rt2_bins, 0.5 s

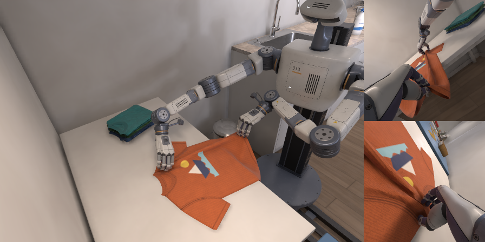R 766 -302 795, 32 -4 -95, 34 94 7, 32, tips 13 24 123, 21 71 125, 4 71 125, -13 69 122, -28 71 109. L 391 -151 822, 35 -11 -93, -89 27 -37, 0, tips 16 -42 125, 22 -54 127, 6 -52 126, -12 -47 122, -28 -49 109. Base. Camera 1179 301 1567, -54 -60 -59, -70 71 -8

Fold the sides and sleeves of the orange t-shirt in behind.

0 128 128 128 128 128 128 192 127 123 129 129 128 128 128 127 128 128 125 128 128 125 128 128 128 128 128 128 128 255 128 128 128 128 128 128 128 128 128 128 128 128 128 128 128 128 128 128
